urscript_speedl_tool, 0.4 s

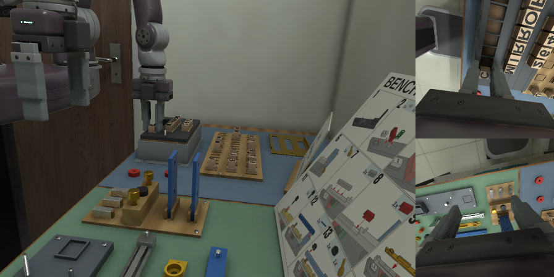R -211 93 426, 0 100 0, 14 0 99, 94. L -134 212 757, 0 100 0, 99 0 -14, 24. Base. Camera 292, 2 30 95, 100 -5 0

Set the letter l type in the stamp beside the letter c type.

speedl(in_tool([0.000, 0.000, 0.000, 0.00, 0.00, 0.00]), a=5) # right
rq_move(0) # right
speedl(in_tool([0.000, 0.005, -0.030, 0.00, 0.00, 0.00]), a=5) # left
rq_move(190) # left
set_base([0.000, 0.000, 0.000])
